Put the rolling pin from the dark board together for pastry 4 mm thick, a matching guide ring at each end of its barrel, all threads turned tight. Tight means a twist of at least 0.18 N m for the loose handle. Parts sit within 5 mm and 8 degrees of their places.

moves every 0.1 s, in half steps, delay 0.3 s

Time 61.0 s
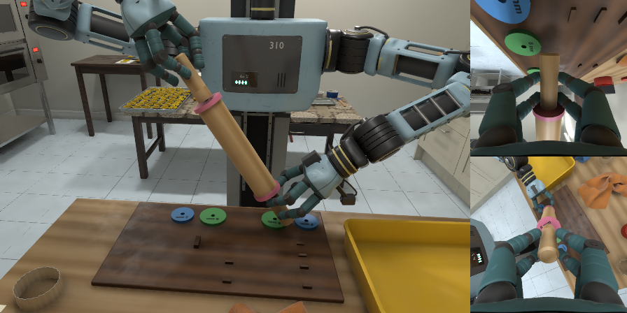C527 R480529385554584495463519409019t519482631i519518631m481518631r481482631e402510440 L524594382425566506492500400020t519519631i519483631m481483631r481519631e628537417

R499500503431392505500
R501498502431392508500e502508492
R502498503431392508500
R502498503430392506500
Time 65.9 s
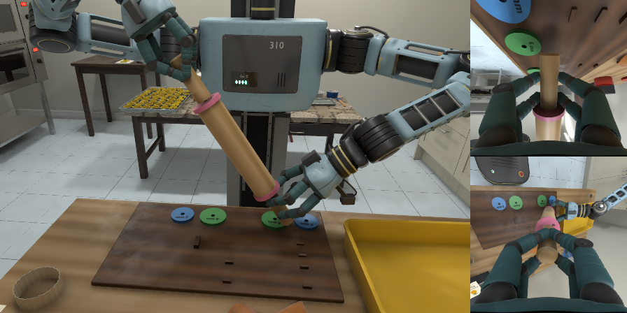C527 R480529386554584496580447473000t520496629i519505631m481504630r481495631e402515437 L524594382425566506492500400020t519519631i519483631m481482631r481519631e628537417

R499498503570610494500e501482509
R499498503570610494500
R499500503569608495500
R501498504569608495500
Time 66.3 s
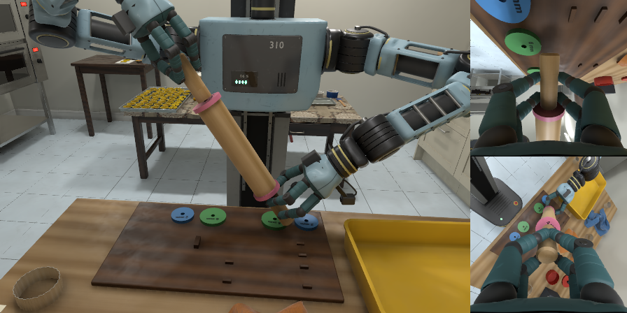C527 R480529386554584496538471412000t520496629i519505631m481504630r481495631e402513439 L524594382425566506492500400020t519519631i519483631m481482631r481519631e628537417

R502498503569610495500
R501498502569610492500e501484509
R499500503569610492500
R499498503570610494500
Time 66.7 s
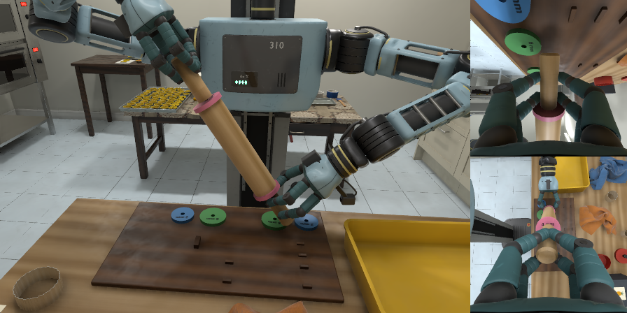C527 R480529386554584496474511404000t520496629i519505631m481504630r481495631e402511440 L524594382425566506492500400020t519519631i519483631m481482631r481519631e628537417

R499498503570610494500
R502498503570610494500
R501498504570610494500e504482509
R501500504570608494500
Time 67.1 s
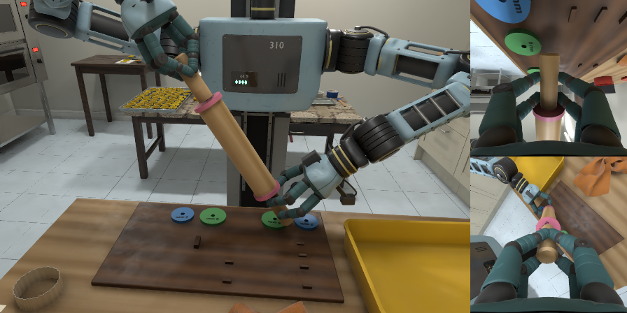C527 R480529386554584496425546452000t520496629i519505631m481504630r481495631e402508442 L524593382425566506492500400020t519519631i519483631m481483631r481519631e628537417

R499498503566602494500
R499498503545572496500
R501498502523538499500
hold
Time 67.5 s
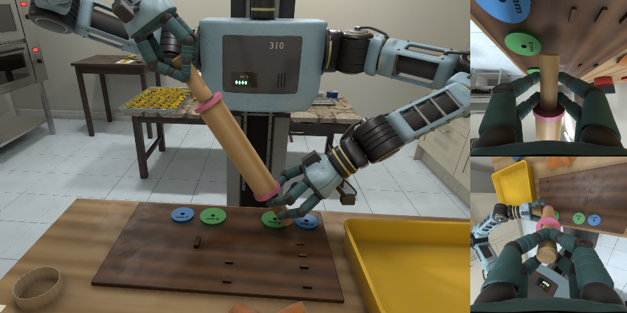C527 R480529386554584496420553527000t520496629i519505631m481504630r481495631e402506443 L524594382425566506492500400020t519519631i519483631m481483631r481519631e628538417

hold
R499500503
R499500503500500500500t499525482i500459463m500461465r500540464
Rt499517489i500469476m500470477r500531476
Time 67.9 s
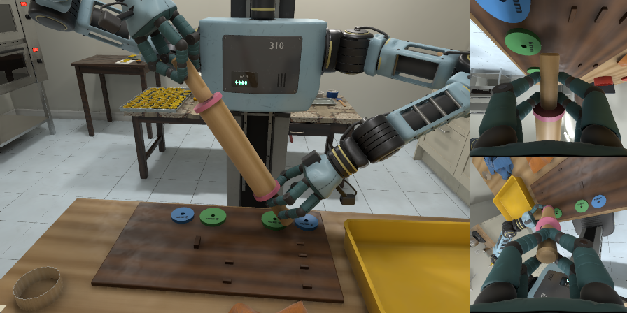C527 R480529386554584495426550545000t520496629i519505631m481504630r481495631e403505444 L524594382425566506492500400020t519519631i519483631m481483631r481519631e628538417

Rt499500498i500492493m500493494r500508493 L501498502499500503500
Rt499488502i500511500m500512500r500490500
Rt499487502i500513500m500514501r500488500
Rt499488502r500489501
Rt499491502r500493501
Rt498494501r500495500
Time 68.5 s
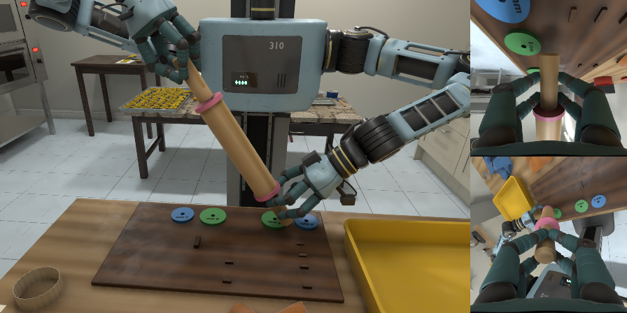C527 R480529386554584496426550546002t520490629i519509630m481508630r481489630e402505444 L524594382425565506492500400020t519519631i519482631m481483631r481519631e628538417

R499498503496494501500t498495501
R501498502477464501500
R502498503455430504500t499502500i500497500m500496499r500505499e500506493
R502498503438404505500t500507498i500491497m500490496r500513496
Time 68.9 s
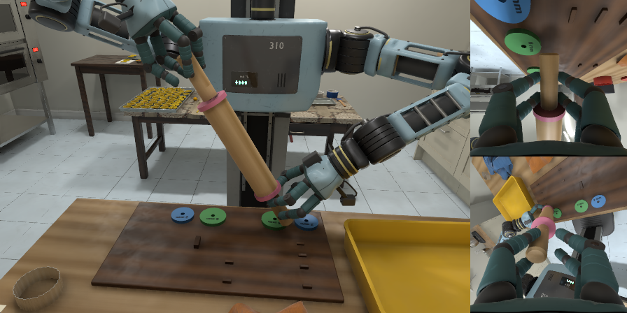C527 R480529386554584495426550545021t519480631i519518631m481518631r481480631e402505444 L524594382424565506493500400020t519519631i519482631m481483631r481519630e629538417

R501498504432396507500t500511496i500484494m500484493r500520493
R499498503431392505500m500487495
R499498503431392505500t499502500i500496499m500497500r500507498e499512491
R499498503431392505500t499497502i500504502m500504502r500500501
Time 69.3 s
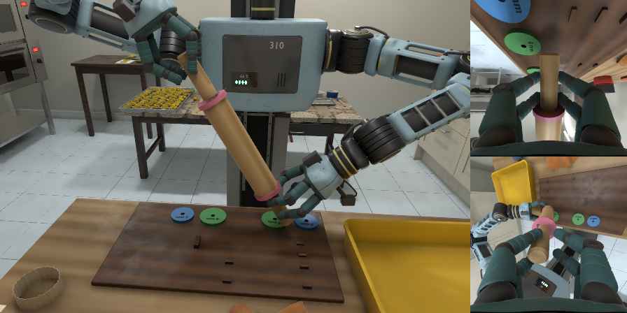C527 R481529386554584495416553488006t519488629i519510628m481509628r481487629e402507442 L524594382424565506492500400020t519519631i519483631m481483631r481519630e629538417

R499496503430392506500t499496502i500506503m500506503r500498501
R499498503430392506500t499495502i500507503m500507503r500497501
R499498503430392506500m500506502r500497500e502510492
R499498503432392507500t499496501i500504501m500505501r500497500 L501496502t500473487i500541473
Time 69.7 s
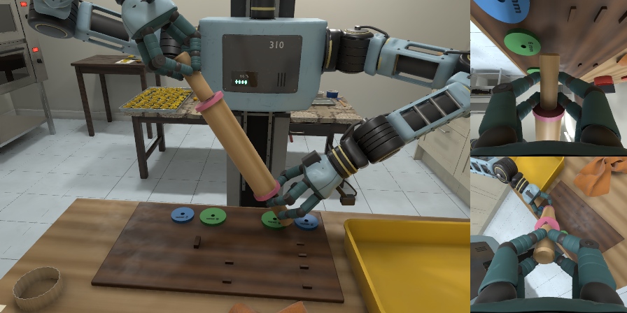C527 R480529386554584496439535429001t519490629i519507628m481507628r481490629e402509441 L524594382425565506492499400020t518519631i519483631m481482631r481518630e628537417

R499498503432392507500i500503501
R499498503430392506500t499497501i500503501m500503501
R499500503430392506500t499497501r500500501
R501500504430392506500i500502500e502510492
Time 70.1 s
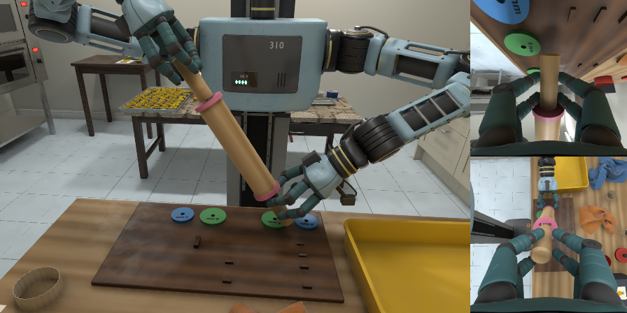C527 R480529386554584495506491401011t519486630i519514630m481514630r481484630e402512440 L524594382425566505492499400020t518519631i519483631m481482631r481518630e628537417

R501498504431392508500
R501498504432392507500r500500499
R502500503432392507500m500501500r500499500
R501500502431392505500t500498500i500502500m500502500r500498500e502512492
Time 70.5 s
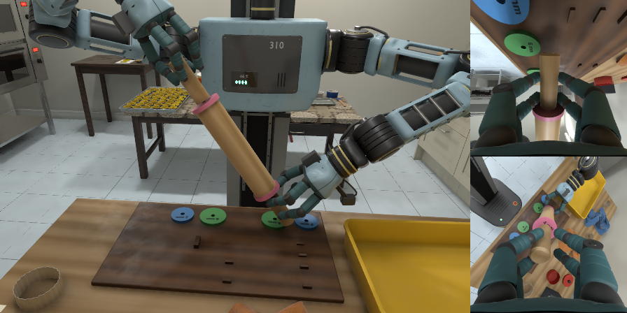C527 R480529386554584495557459429014t519486630i519516631m481516631r481484631e402514439 L524594382425566505492499400020t518519630i519483631m481482631r481518630e628537417

R501498502430392506500
R499498503430392506500
R499498503431392508500
R499500503431392508500e503512491
